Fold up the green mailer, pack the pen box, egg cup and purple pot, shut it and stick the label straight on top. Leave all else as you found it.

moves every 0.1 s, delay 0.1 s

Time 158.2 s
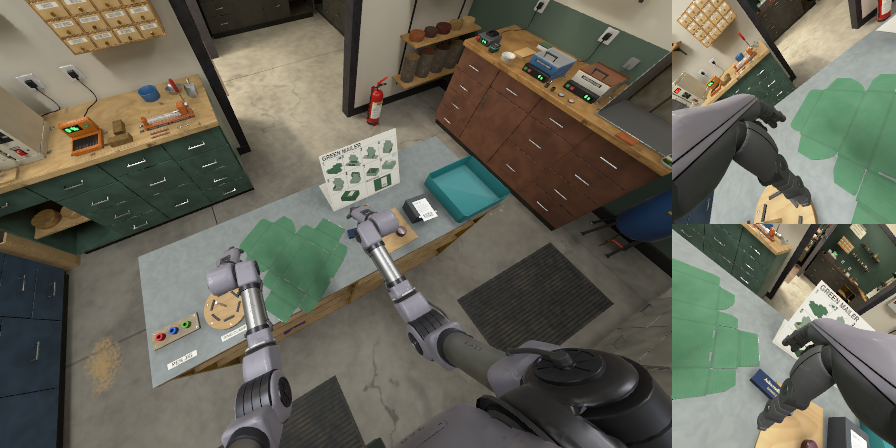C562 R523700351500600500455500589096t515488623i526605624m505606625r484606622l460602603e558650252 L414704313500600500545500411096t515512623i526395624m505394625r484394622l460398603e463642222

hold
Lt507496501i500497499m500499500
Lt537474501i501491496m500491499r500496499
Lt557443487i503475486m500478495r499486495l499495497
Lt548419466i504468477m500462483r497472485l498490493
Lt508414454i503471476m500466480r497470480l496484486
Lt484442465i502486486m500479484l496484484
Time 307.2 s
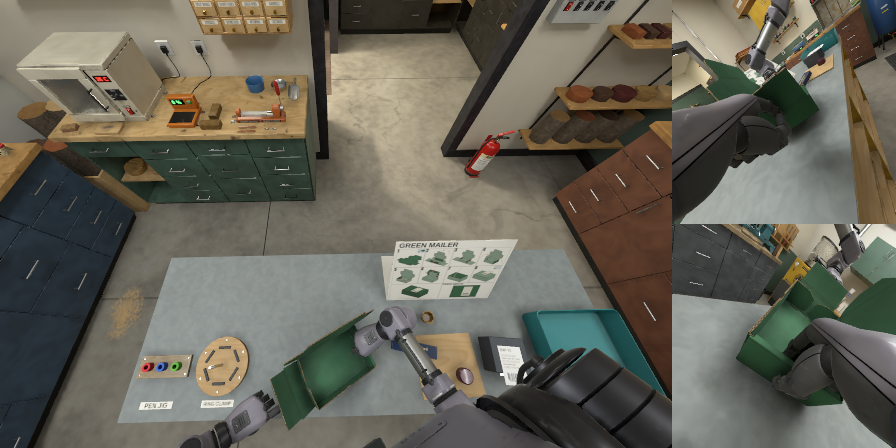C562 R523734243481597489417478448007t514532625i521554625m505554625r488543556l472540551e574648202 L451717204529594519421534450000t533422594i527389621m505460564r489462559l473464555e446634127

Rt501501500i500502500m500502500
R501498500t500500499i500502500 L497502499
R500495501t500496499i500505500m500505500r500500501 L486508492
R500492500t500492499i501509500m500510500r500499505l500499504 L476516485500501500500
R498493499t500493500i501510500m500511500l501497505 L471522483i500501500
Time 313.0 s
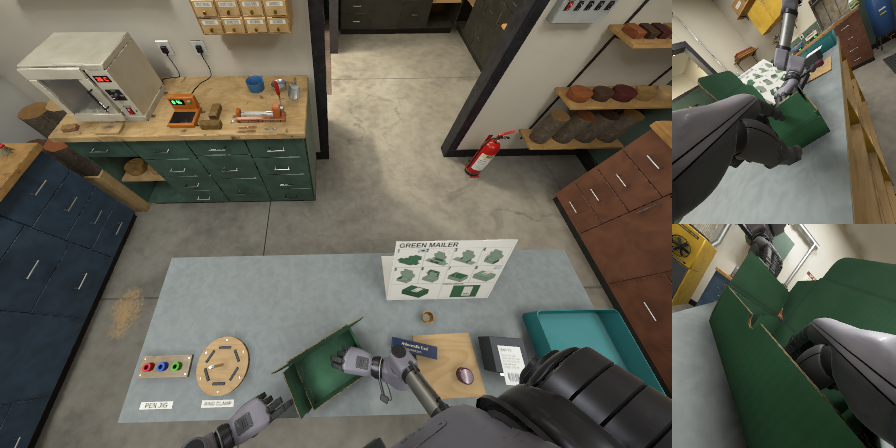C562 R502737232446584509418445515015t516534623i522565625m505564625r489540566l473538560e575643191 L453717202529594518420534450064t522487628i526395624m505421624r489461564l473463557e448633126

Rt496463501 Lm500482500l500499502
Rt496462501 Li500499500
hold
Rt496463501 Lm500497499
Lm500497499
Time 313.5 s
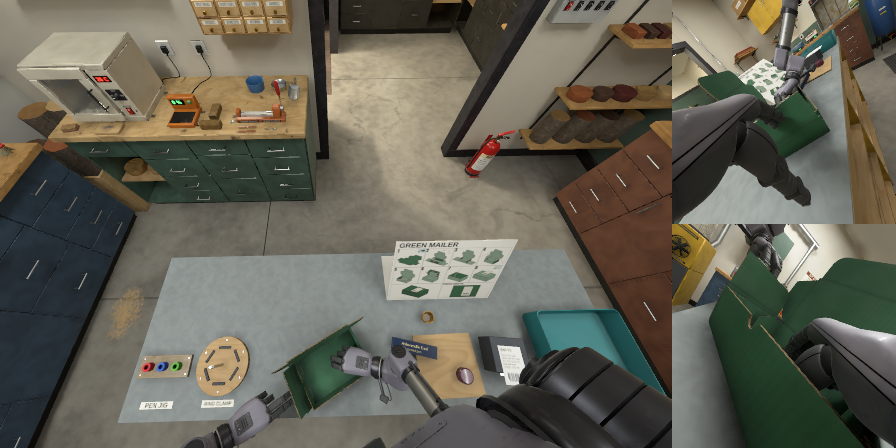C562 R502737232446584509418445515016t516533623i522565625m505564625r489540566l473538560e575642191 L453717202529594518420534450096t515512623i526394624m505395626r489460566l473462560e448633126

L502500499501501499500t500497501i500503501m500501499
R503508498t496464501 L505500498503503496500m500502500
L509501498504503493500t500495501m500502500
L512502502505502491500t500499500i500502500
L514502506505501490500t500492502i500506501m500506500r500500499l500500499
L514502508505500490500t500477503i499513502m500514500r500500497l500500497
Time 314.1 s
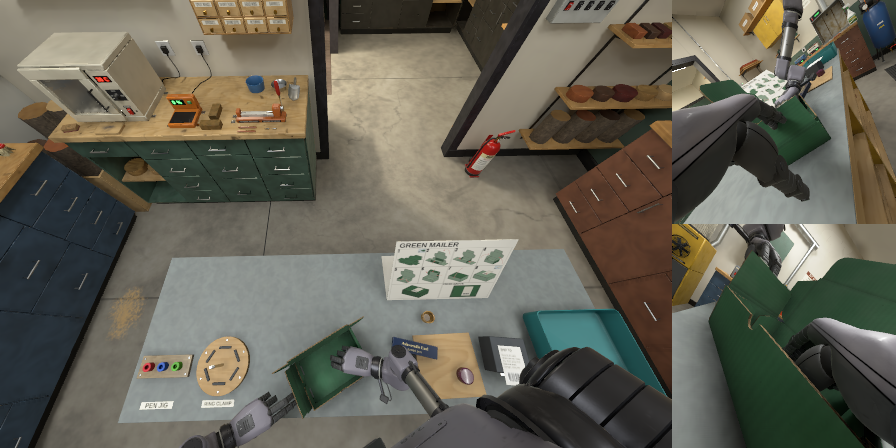C562 R502737232446584509418445515017t516533623i522565625m505564625r489540566l473538560e575643191 L457717203540589523423546456095t515508624i525399625m505398625r489460566l473462560e449636130

Rt496464502 L515502508506500490500t501472503i499514502m500515500
L518504509506500490500t502463498i499519501m500518499r500500497l500500498
Rt496463502 L519505510505501490500t501478496i499512499r500500497l500500498
Rt496463501 L520506511505501490500t499517498i500501498m500498501r500500502l500500502
L518507510505500491500t498516499i500501498m500503501r500500504l500500503
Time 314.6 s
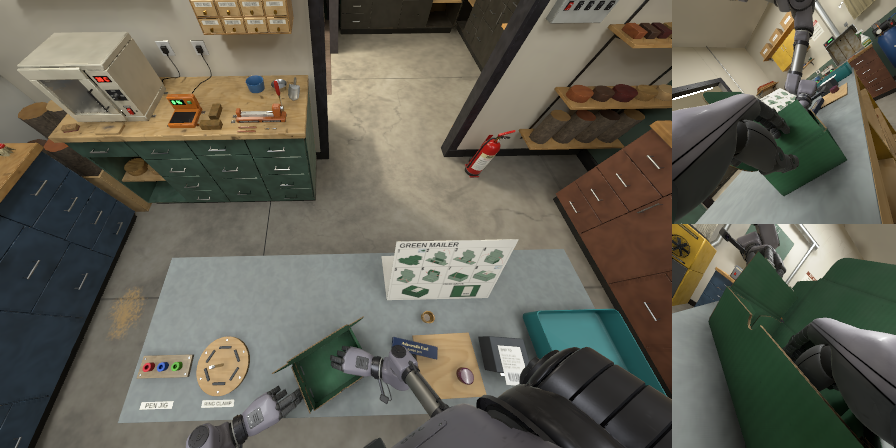C562 R502737232446584509418445515017t516533623i522565625m505564625r489540566l473538560e575642191 L467719209556576533434565463031t516468625i523422627m505421625r489460561l473462556e453643140

L515508508504500492500t499515499i500496498m500500501l500500503
Rt496464501 L514507507502500494500t500500499i500501499m500504500
L513507506501501498500t500502500i500497500m500499500
L512508506499501502500t500502500m500496500
L510507505496500507500t500505500i500495501m500490501
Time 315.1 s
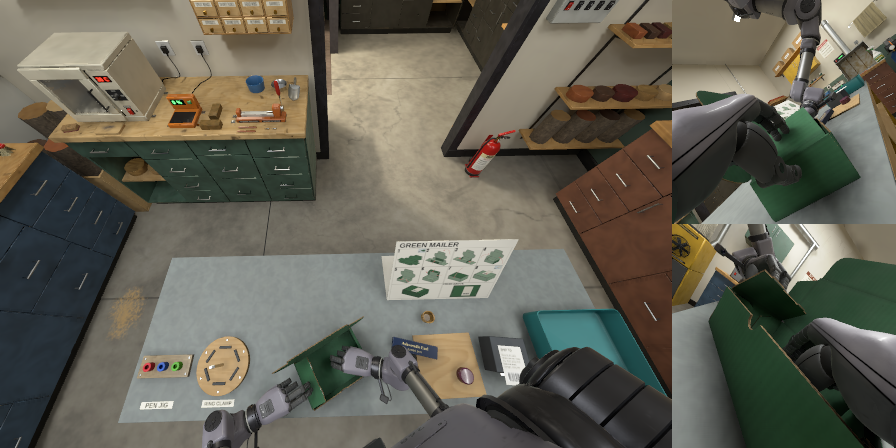C562 R502737232446584509418445515017t516533623i522565625m505564625r489540566l473538560e575642191 L474722213564568536440573467050t515486624i524420625m505423625r489460566l473462559e458647147

L509506504493500512500t500501500i500499500m500494501
L509505503491501515500t500501500m500496501
L508505503491500516500t500497500i500503500m500503500
L506505502492500516500t500494500m500502500
Rt496463501 L504504501492500515500t501484499i500506500m500507499r500500498l500500498
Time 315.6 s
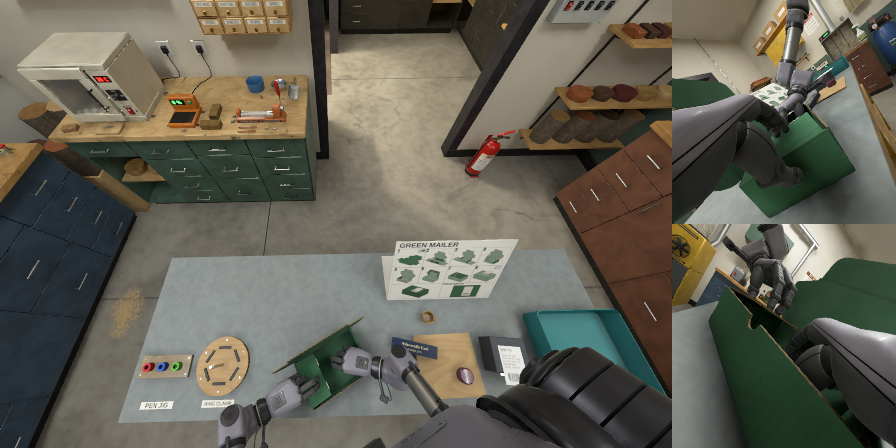C562 R502737232446584509418445515017t516533623i522565625m505564625r489540566l473538560e575643191 L478726215545586525425552458055t515488624i524419625m505417625r489460566l473462559e470646143

L503503500493501513500t501492500i500502500m500503500
L503502499496501511500t501494499i500504499m500505499r500499498
L503503499500500511500t500494499i500504500m500505500l500500499
L503504498503498512500
Rt495463502 L503505498506497514500t500494499i500504500
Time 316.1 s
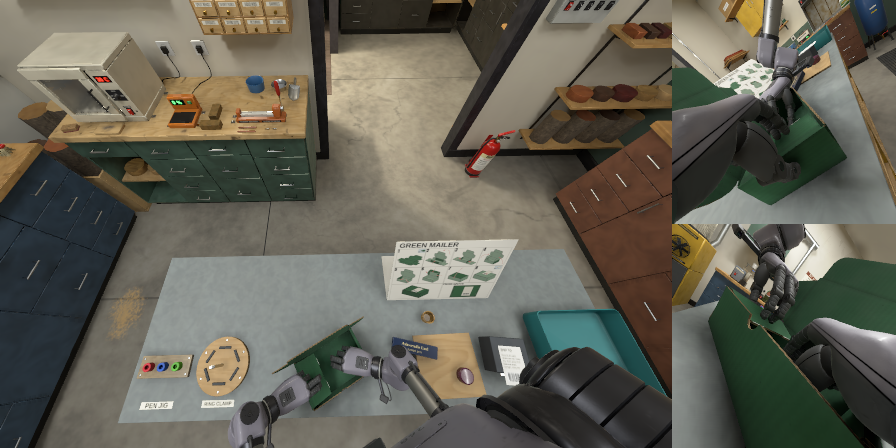C562 R501737232446584509418445515017t516532623i522565625m505564625r489540566l473538560e575643191 L478728215524595519416530456043t515481624i523423625m505422625r489459563l473462557e482643142

L502507499509498515500i500505500m500503500
Rt495464501 L502508499510498516500t500495500
L501508500511498516500t500495500m500502500
L501508500511499515500t500495500i500504500m500502500
L501508500511500515500i500505499m500503499
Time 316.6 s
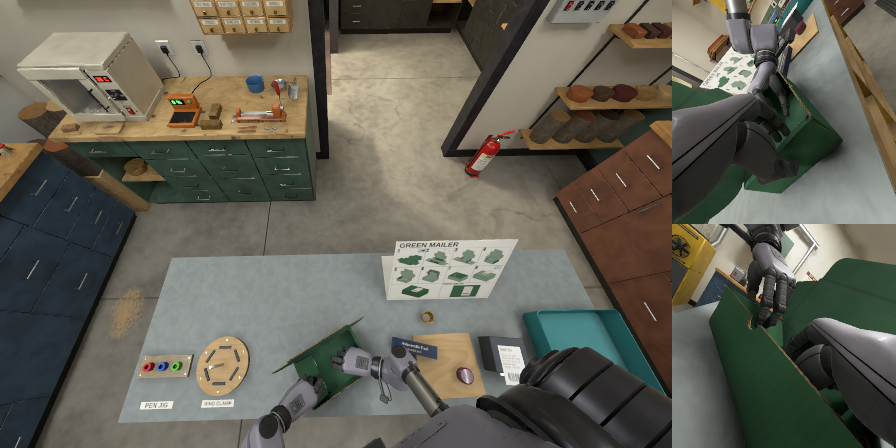C562 R502737232446584509418445515017t515533623i522565625m505564625r489540566l473538560e575643191 L477731215495593535411513455036t515477624i523426625m505426625r489459563l473462557e494637138

Rt496464502 L501508500511500515500t500496499i500505499
L501509499511501516500t500494499i500505499m500503499
L501509499511501516500t500494499i500505500r500500499
L501507498509501513500t500493499m500502500
L500505498504501508500t500492499i500505500m500503500r500500499l500500499
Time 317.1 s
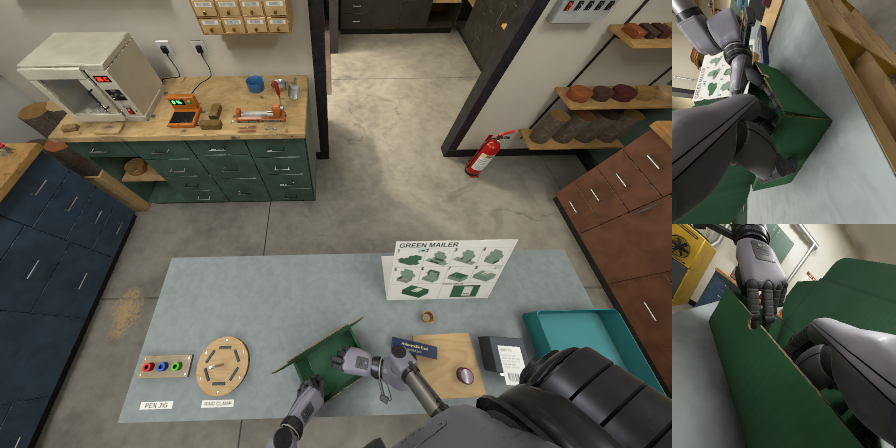C562 R502737232446584509418445515017t515533623i522565625m505564625r489540566l473538560e575642191 L476734215471580553410495457028t515473624i523430625m505430624r489459563l473462557e500634136

L499502499t501491498i500505499m500504500r500500499
Rt496464501 L499501499500500501500t501490498i500507499m500504500
L498501499t501490497i500508498m500504499r500500499l500499499
Rt496465501 L498501499t501489498i499510498m500504499
Rt496465501 L497500499t501488497i499512497m500504499r500500499
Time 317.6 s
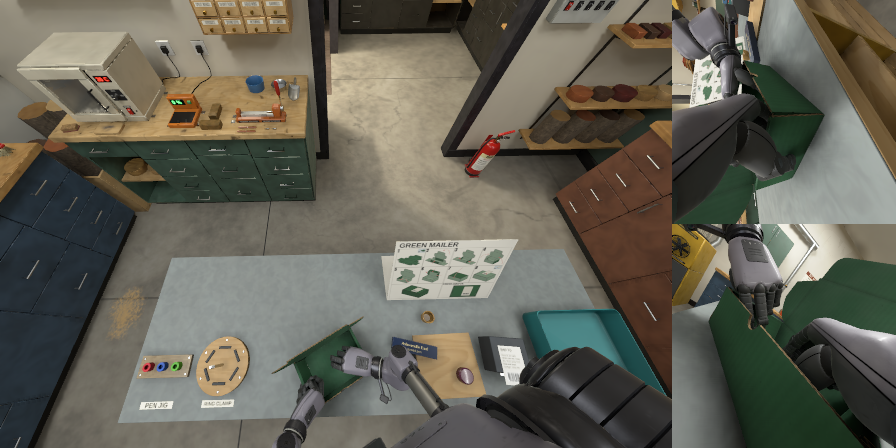C562 R502737232446584509418445515016t516533623i522565625m505564625r489540566l473538560e575642191 L475735214467577555410491457021t514469623i522431625m505435624r489459561l473462555e500633136

L497500499t502488497i499513497m500504499
L497501499t502486496i499514496m500506498l500500499
Li499515497
Lt502485495i499516496m500507497r500499499
Lt502484495m500508497
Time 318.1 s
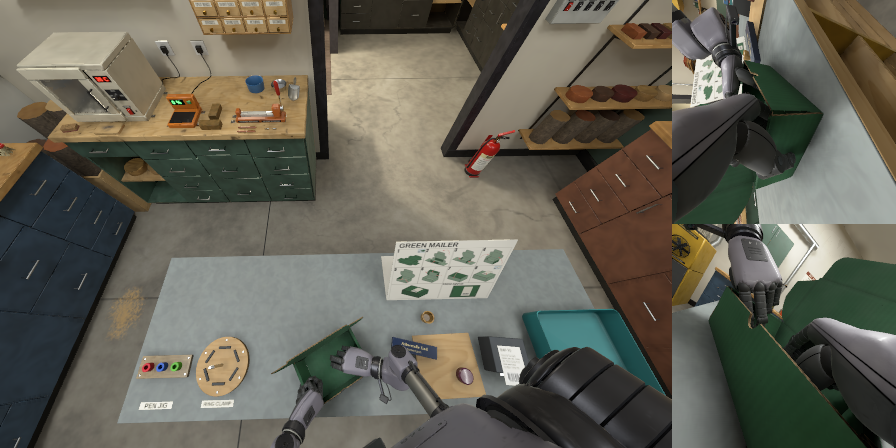C562 R502737232446583509418445515016t516533623i522565625m505564625r489540566l473538560e574643191 L475734214467577555410492457019t515467623i522431626m505436624r489459561l473461554e499633135

Lt502483494i499517495
hold
Rt495464502 Lt502481493i499518495m500509496r500500499l500500499
hold
Lt502480492i499519494m500510496
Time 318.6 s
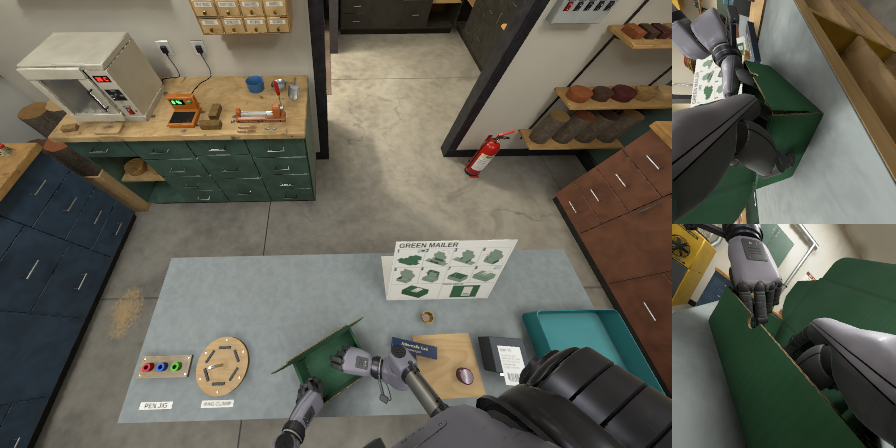C562 R502737232446583509418445515016t516533623i522565625m505564625r489540566l473538560e574643191 L475734214467577555410492457018t514467623i522431625m505436624r488458559l473461554e499633135

Lt503479492m500511496r500500499l500499499
Rt495464501 Lt503478491i499520494m500511495
Lt503477491m500511495
Rt495464501 Lt503475490i499519494m500512495
Lt503475490i499518494r500499499
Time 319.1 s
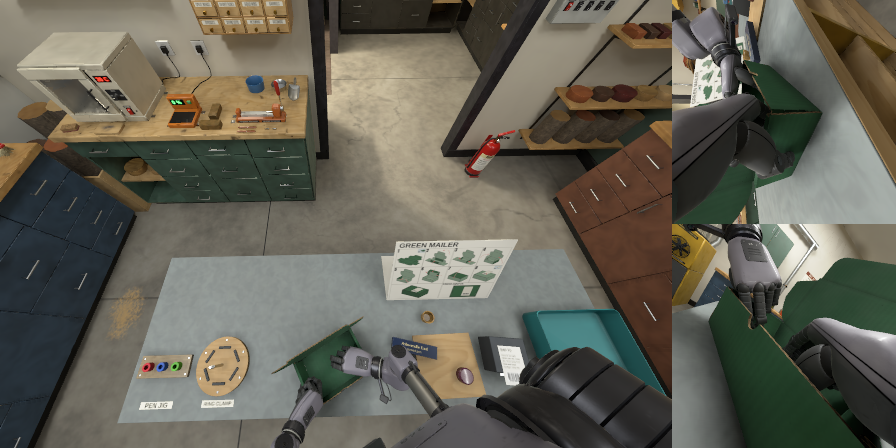C562 R502737232446583509418445515017t516533623i522565625m505564625r489540566l473538560e575643191 L474735214467577555410491458010t514464622i522437624m505440622r488458558l472460553e498634135

Lt504475489m500510496
Lt504474488i499514495m500510496l500500499
Lt504473487
Lt504471486i499516494m500511495r500500499
Lt505470485i499517493m500512494
Lt505469484m500513494
Rt496464501
L501500501499500499500t505470486i499515494m500511495l500499499
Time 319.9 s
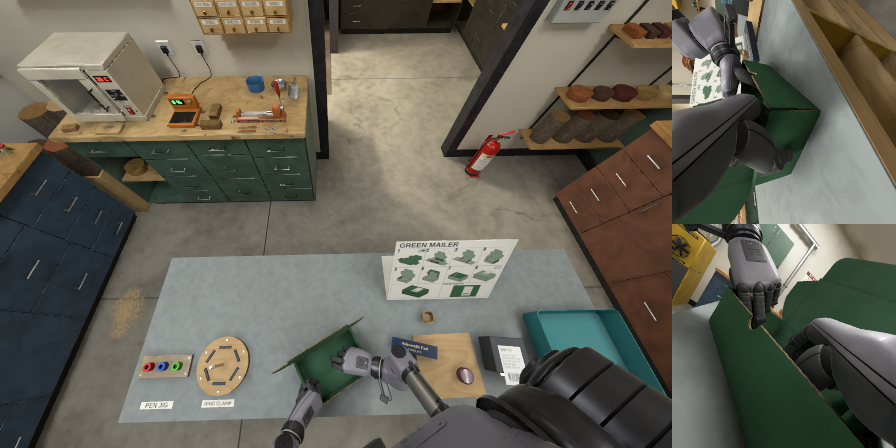C562 R502737232446584509418445515017t515533623i522565625m505564625r489540566l473538560e575642191 L474735214467577554410491457003t514461623i521442624m505444622r488457556l472460552e499633135

L501498501497499493500t504477491i499512496m500508497r500500499
Rt496463502 L500496501494498487500t503484494i500508497m500505498
L500496501491498485500t502488496i500507498m500504499
L500496500490498485500t501490497i500506498m500503499
L500495500488498485500t501491497i500504499
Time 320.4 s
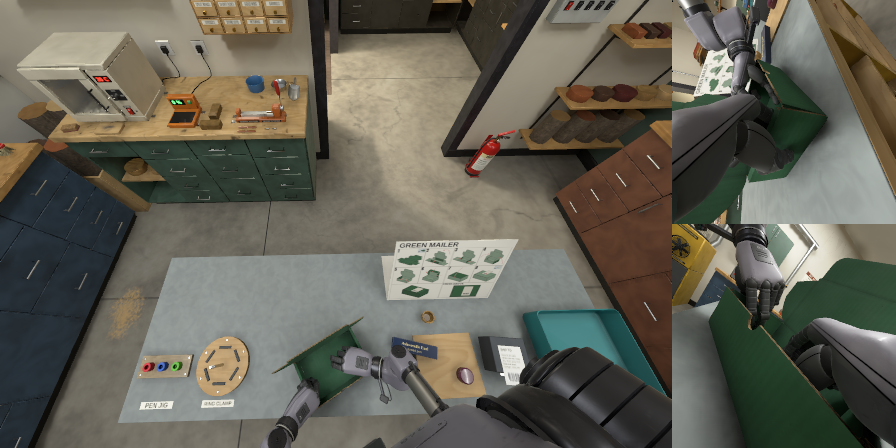C562 R502737232446584509418445515017t516533624i522565625m505564625r489540566l473538560e575642191 L474734214483588544411505455005t514463624i521442624m505443624r488457555l472459551e494636136

L501495500486499487500t501492498i500503499m500502499
L501496500485501489500t501493498i500502499
Rt496464500 L501498500485502491500t501492498i500504499m500504499
Rt496465501 L501500500484502491500i500503500
Rt496465501 L501503500484502492500t502492498m500503499
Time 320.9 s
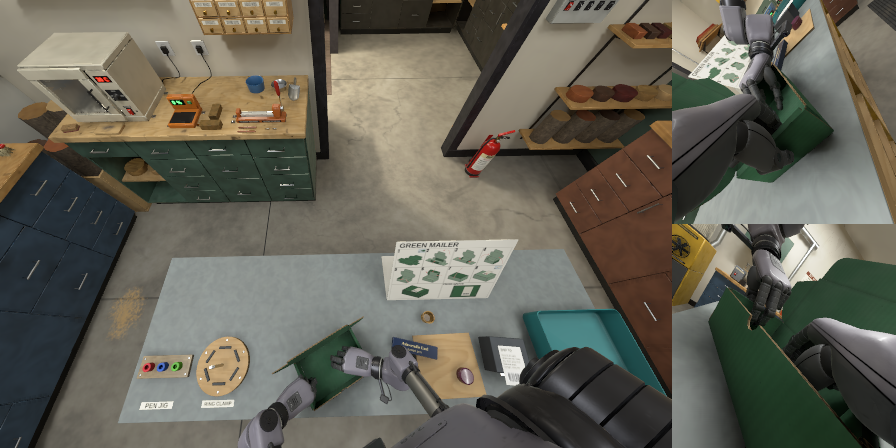C562 R502737232446584509418445515017t516533623i522565625m505564625r489540566l473538560e575642191 L474733213503598517412511453006t513464624i521443625m505443624r488457555l472459551e489642144

Rt496466501 L501507500488501494500
L501511499493500497500
L501510499497500499500t503491497m500501500
Rt496467502 L500510499498500499500
Rt496466502 L500507498i500502499
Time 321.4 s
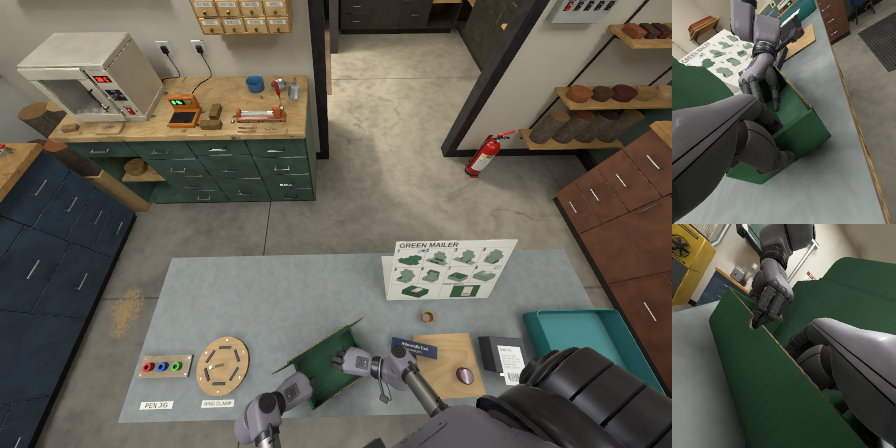C562 R502737232446584509418445515016t516533623i522565625m505564625r489540566l473538560e575643191 L474734213508599507412510454006t513464624i521443625m505443624r488457554l472459551e488645148

L500504498
hold
Rt496465502 L501504499
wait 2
Rt496465502 Lt501495499i500501500r500500501
Rt496464502 Lt500499500i500501500m500501500
Lt500501500i500499500m500499500r500500501
Lr500500501
Lt501501500i500498500m500498500r500500501
Rt495463501 Lm500498500r500500501
Lt500504500i500495500m500495500r500500501
Lt501507500i501493500m500492500r500500504l500502504
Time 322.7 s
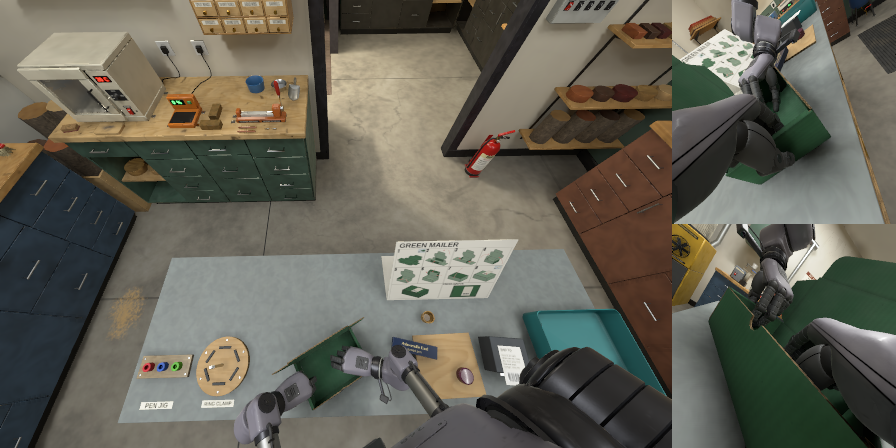C562 R502737232446583509418445515017t516533623i522565625m505564625r489540566l473538560e575643191 L474733213509599506412510453011t513466624i522440625m505440625r488457555l472459551e487645148

Li501493500r500502506l501503505
Lt501504500m500496501r501503511l501502506
Lt501502500r500502509l500501505
Lr500501512
L502502499500500499500t500503500i500498500m500498500r500500511
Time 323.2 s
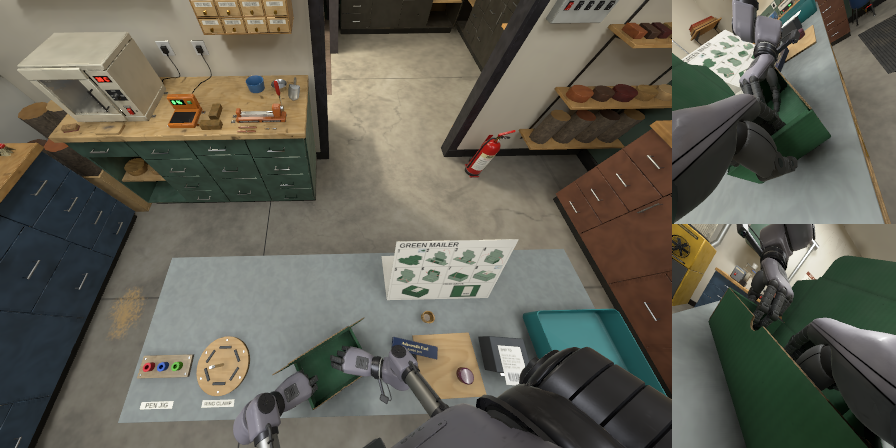C562 R501737232446584509418445515017t515532623i522565625m505564625r489540566l473538560e575642191 L474733213509599506412511453026t515473624i522433625m505433625r489460561l473463558e487645148

Rt496463501 L501494500502501497500t500502500r500500512
R503505499 L501481499504501493500r500499508
R500499499 L499466497506500489500r500499501
R503489499 L492456498507497487500t500502500i500499500m500499500r500500495
R509477499 L478455505504492490500r500500494
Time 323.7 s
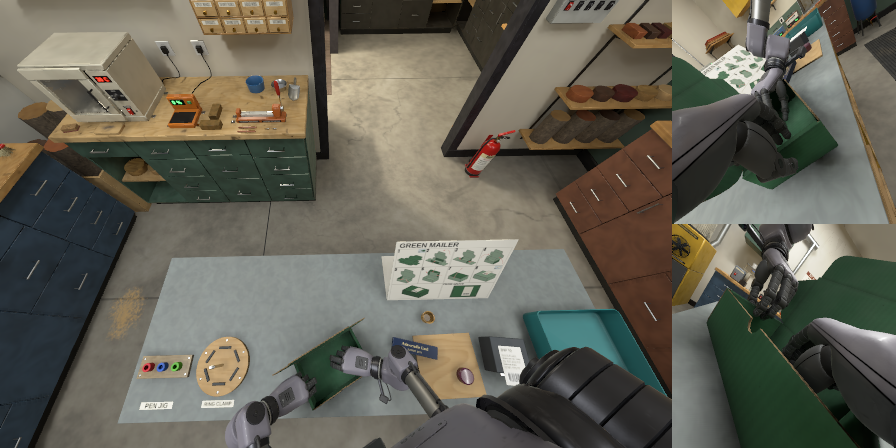C562 R501735232446584509418445515027t515522625i522565625m505564625r489540566l473538560e575641188 L474721213521597514415525454030t515475624i522431625m505431625r489460572l473463559e478642137

R514468500500500499500t497481499 L467454511501488493500t500501500m500499500
R515464502499501499500t501514501 L462454514499486492500r500500498
R518465502496502498500t503528501 L461454514498486490500
R522469503493503496500t504527499 L461455514496487489500
R524468511493506495500t502496498i502519500m500520500 L461453515493486488500
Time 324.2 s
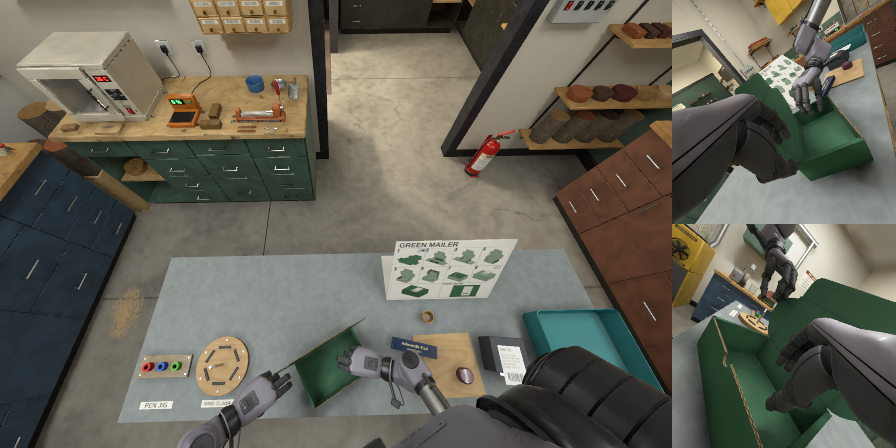C562 R510717232449586506416449519031t513518626i522565625m505564625r489540566l473538560e582630176 L455696218533593518432536436032t515477624i523430625m505430625r489460566l473463559e442630125

R521466524495509497500t501485499i502522500m500522500 L462454515491486487500
R520464533496512499500 L461454515489486486500
R519465539496514500500 L460454516487485486500
R519469539496514500500 L462456515485484487500
R519474538497513500500 L465460513485484488500
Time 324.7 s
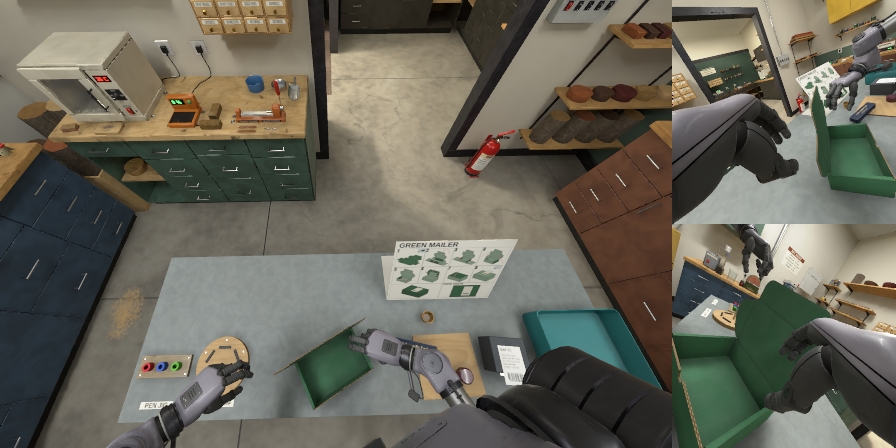C562 R521699248454588507420455540064t515508625i524586625m505586625r489540566l473538560e595624176 L435670225551586510461533414032t515477624i523430625m505430625r489460566l473463559e398595132

R518479537497512500500 L469465511485486490500
R520483540496514500500 L480478508490491494500
R523485545496516499500 L492492504497496498500
R526490547496517499500 L500500500
R524494549496517500500
